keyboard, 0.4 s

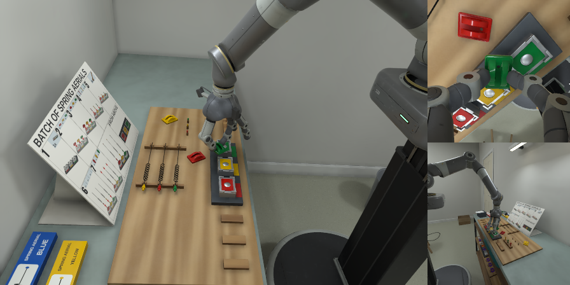R 63 615 814, 1 100 1, 74 -1 67, 21, tips 0 -23 176, 30 101 173, 0 20 177, -30 101 173. Base. Camera 708, 5 60 80, 100 -8 0

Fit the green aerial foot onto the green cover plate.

> d18 r1 w30 e28 x15
